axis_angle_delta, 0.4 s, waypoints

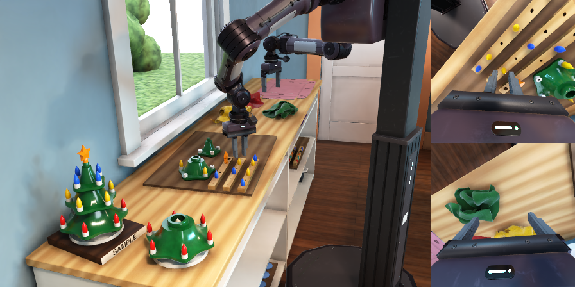R 582 -310 165, 0 0 -100, 0 100 0, 110. L 341 270 69, 0 0 -100, 44 90 0, 24. Base. Camera -494 1368 626, 61 -71 -35, -77 -64 -4

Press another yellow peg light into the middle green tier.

right position: 0.0 0.0 0.0
left position: 0.0 0.1 -2.6; gripper: 0.0
base: 0.0 0.0 0.0
